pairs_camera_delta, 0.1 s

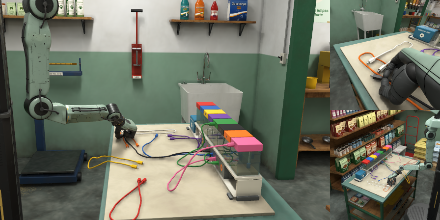R -230 151 1791, -27 75 60, 79 -18 59, 0, tips 22 45 129, 25 65 131, 8 53 86, -13 48 77. Base. Camera 595, 2 -97 -24

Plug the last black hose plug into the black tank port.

position x=+0 y=+0 z=+0 thumb thumb_x=+1 thumb_y=+7 thumb_z=-3 index index_x=+1 index_y=-7 index_z=-3 middle middle_x=+0 middle_y=+0 middle_z=-1 ring ring_x=+0 ring_y=+0 ring_z=+0 | base forward=+0 left=+0 turn_left=+0.0
